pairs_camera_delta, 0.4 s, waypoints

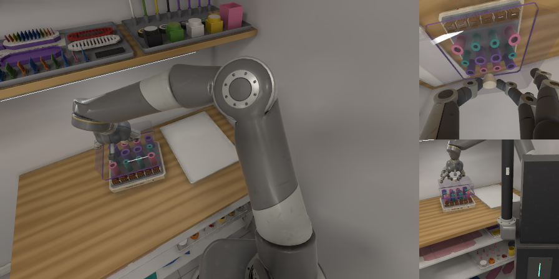R -341 -5 759, -15 22 96, -99 4 -16, 24, tips 0 -24 175, 30 95 176, 0 23 178, -30 95 176. Base. Camera 778, 0 -66 -75

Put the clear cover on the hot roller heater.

position x=+0 y=+30 z=+35 rotation rx=+0.0 ry=-0.1 rz=-0.1 grip=-15 thumb thumb_x=+0 thumb_y=+30 thumb_z=-14 index index_x=+0 index_y=+0 index_z=+0 middle middle_x=+0 middle_y=-46 middle_z=-26 ring ring_x=+0 ring_y=+0 ring_z=+0
